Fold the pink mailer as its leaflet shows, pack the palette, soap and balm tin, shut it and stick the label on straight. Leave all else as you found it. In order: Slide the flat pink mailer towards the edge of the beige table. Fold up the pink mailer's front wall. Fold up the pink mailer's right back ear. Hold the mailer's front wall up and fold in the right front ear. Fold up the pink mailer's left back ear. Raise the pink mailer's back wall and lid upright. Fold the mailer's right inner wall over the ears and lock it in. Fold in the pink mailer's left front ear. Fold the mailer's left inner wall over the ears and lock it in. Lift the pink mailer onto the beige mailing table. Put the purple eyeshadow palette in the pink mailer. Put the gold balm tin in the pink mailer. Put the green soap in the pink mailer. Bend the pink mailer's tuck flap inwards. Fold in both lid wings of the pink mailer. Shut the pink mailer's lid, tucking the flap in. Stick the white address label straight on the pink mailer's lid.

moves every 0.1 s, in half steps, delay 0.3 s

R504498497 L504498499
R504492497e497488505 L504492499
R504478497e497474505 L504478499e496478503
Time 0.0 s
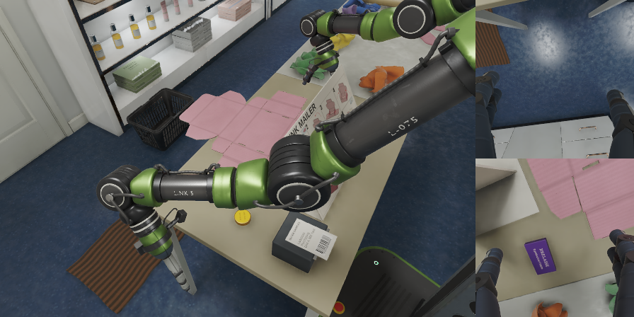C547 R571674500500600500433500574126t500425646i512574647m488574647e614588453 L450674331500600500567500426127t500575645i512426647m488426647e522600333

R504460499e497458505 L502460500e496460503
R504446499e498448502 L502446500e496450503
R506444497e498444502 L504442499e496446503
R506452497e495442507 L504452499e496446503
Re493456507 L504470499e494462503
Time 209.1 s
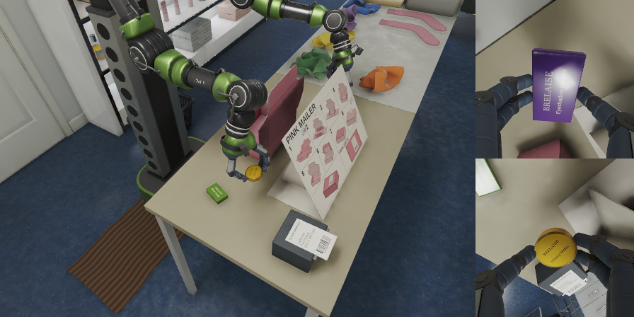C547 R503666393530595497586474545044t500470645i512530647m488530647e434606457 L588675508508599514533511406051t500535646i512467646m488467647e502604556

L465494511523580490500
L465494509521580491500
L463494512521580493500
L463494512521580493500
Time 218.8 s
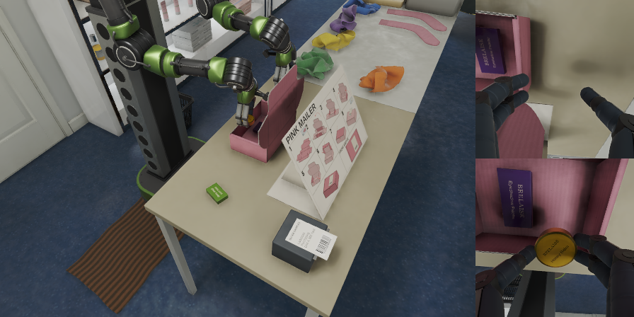C547 R500678466498600500463500407044t500470645i512530647m488530647e414616480 L538671507509599494552500585064t500541646i512461647m488460647e471615563

R507572505
R505602505
R502602502
R500582500
R498556500
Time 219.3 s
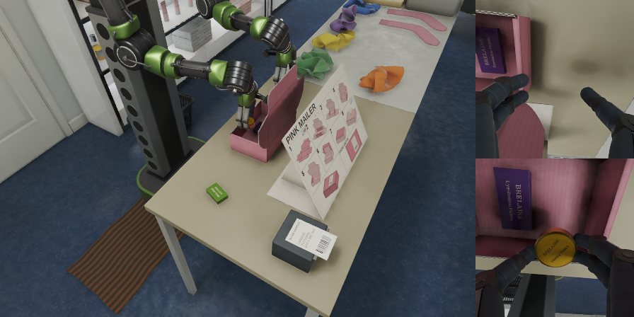C547 R501683466498600500463500407044t500470645i512530647m488530647e415616479 L538671507509599494552500585064t500541646i512461647m488460647e471615563

R498528500
hold
hold
hold
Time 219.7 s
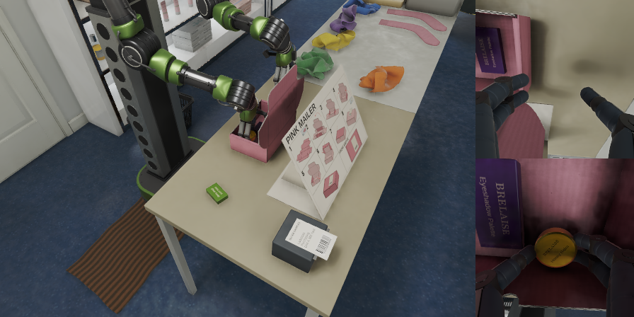C547 R502699466498600501463500407044t500470645i512530647m488530647e419615478 L539672506509599494552500585064t500541646i512461647m488460647e471615563

Rt500508498i500492498m500493498
Rt500503500i500497500m500498500
Rt500499500i500501500m500501500
Rt500498500i500502500m500502500
Rt500497500i500503500m500503500
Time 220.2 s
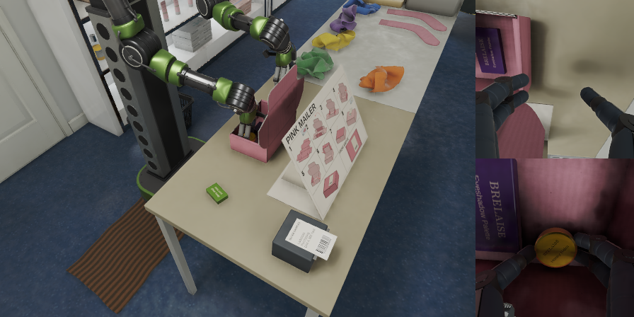C547 R501700466498600500463500407044t500469645i512530647m488530646e419615478 L538672506509599494552500585064t500541646i512461647m488460647e471615563

Rt500496500i500504500m500504500
Rt500496500i500504500m500504500
hold
Rt500498500
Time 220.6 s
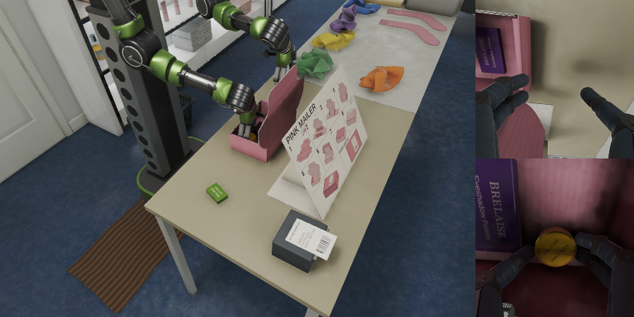C547 R501700466498600500463500407050t500466646i512534647m488533647e419615478 L538672506509599494552500585064t500541646i512461647m488460647e471615563

hold
hold
hold
R500474502t500493500i500506500m500507500
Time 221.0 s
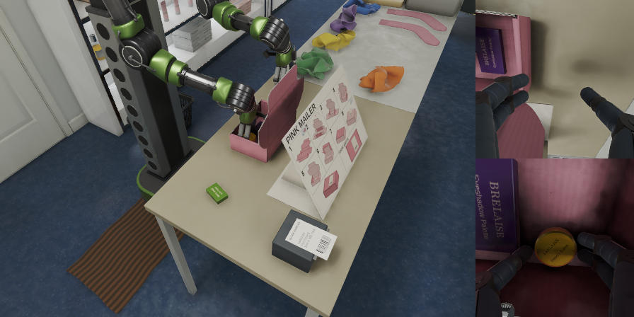C547 R501700466498600500463500407056t500463645i512536647m488536647e419615478 L538672506509599494552500585064t500541646i512461647m488460647e471615563

R500448502
R498426502
R498422500t500498500
R498420500
R496424499498496500500
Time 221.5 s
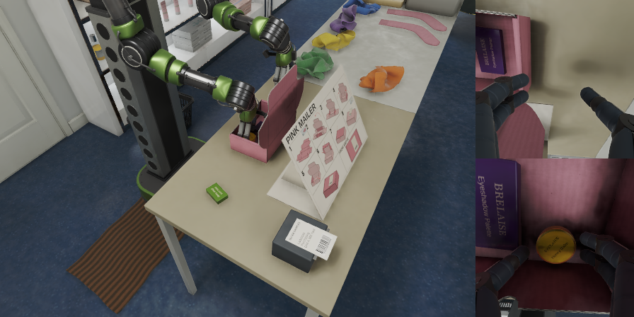C547 R502697466499600500463500407065t500458646i512540647m488540647e418615478 L539672506509599494552500585064t500541646i512461647m488460647e471615563

R485434480487476496500
R474448460474452490500
R463460443466434487500
R456470438463426485500
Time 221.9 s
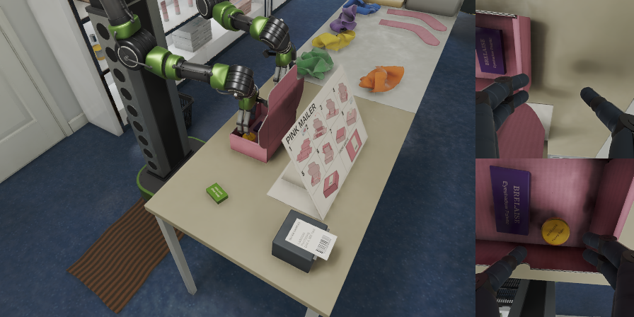C547 R501684466499600500464500407069t500457646i512542647m488542647e415616479 L538672507509599494552500585064t500541646i512461647m488460647e471615563

R456476436464424489500
R455484434466424491500
R457492434467422495500
R457502434467422497500
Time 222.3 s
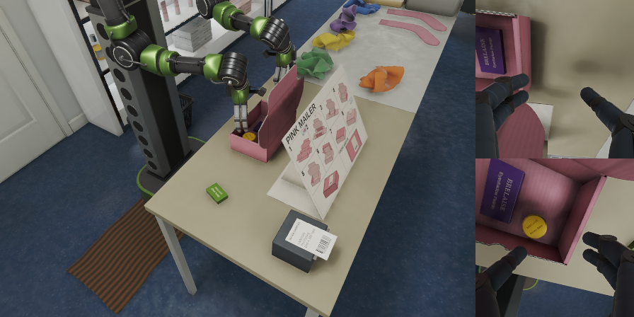C547 R497676457508598484494485401069t500457646i512542647m488542647e410617481 L539672506509599494552500585064t500541646i512461647m488460647e471615563

R460510435469420499500
R462516435472420502500
R466520436475420508500
R468522436478418514500
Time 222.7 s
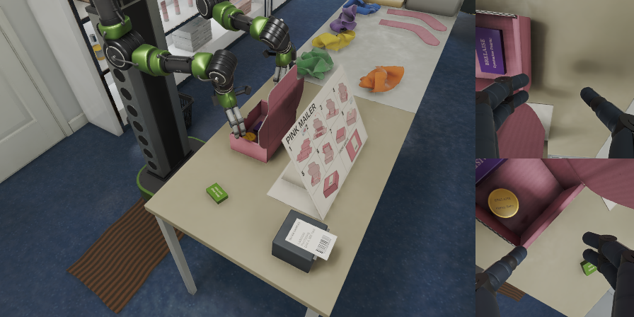C547 R489674444525593472541464416069t500456646i512542647m488542647e404617483 L538672506509599494552500585064t500541646i512461647m488460647e471615563

R468522436483418519500
R470520436485418523500
R472518436486420526500
R474518435488420528500
